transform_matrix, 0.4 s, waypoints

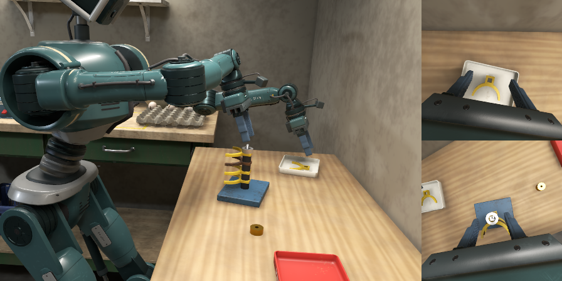R 474 76 180, 34 -3 -94, -11 -99 0, 54. L 672 354 79, 42 -6 -90, -13 -99 0, 80. Base. Camera 539 -948 441, -16 95 -27, 98 17 4
right matrix: 0.933 -0.106 0.344 0.474 -0.100 -0.994 -0.035 0.076 0.345 -0.002 -0.939 0.180; gripper: 0.054
left matrix: 0.896 -0.133 0.424 0.672 -0.121 -0.991 -0.055 0.354 0.428 -0.002 -0.904 0.079; gripper: 0.080
base: 0.000 0.000 0.000

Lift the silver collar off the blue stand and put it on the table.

right matrix: 0.931 -0.117 0.345 0.473 -0.111 -0.993 -0.039 0.079 0.347 -0.002 -0.938 0.180
left matrix: 0.894 -0.141 0.424 0.672 -0.128 -0.990 -0.059 0.355 0.428 -0.002 -0.904 0.078
